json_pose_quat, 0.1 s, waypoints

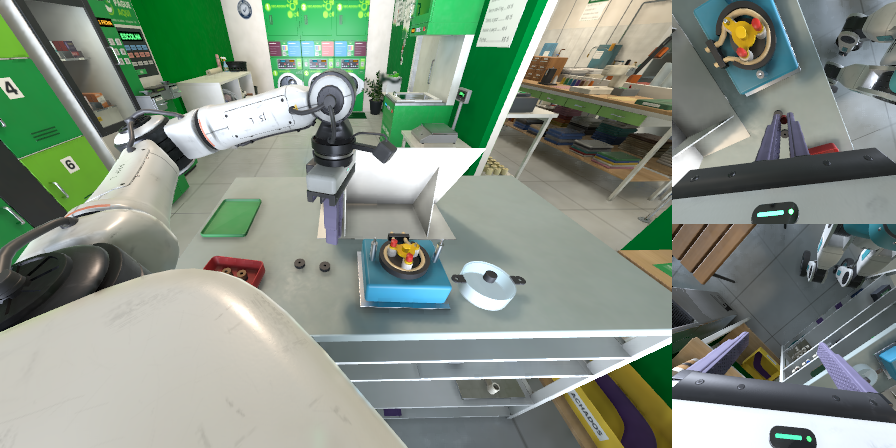R 397 -333 1139, 0 0 -100, 0 100 0, 128. L 361 330 1008, -1 0 -100, -87 -50 1, 13. Base. Head 48 39. Camera 127 64 1324, 52 58 -63, 74 -67 0
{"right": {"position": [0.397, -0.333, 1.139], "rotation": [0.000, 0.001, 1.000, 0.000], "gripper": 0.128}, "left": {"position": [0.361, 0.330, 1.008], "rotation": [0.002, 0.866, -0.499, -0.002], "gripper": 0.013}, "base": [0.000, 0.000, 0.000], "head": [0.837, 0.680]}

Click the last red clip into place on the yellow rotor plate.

{"right": {"position": [0.396, -0.333, 1.138], "rotation": [0.000, 0.001, 1.000, 0.001]}, "left": {"position": [0.442, 0.270, 1.028], "rotation": [0.000, 0.903, -0.431, 0.000], "gripper": 0.007}, "head": [0.831, 0.681]}
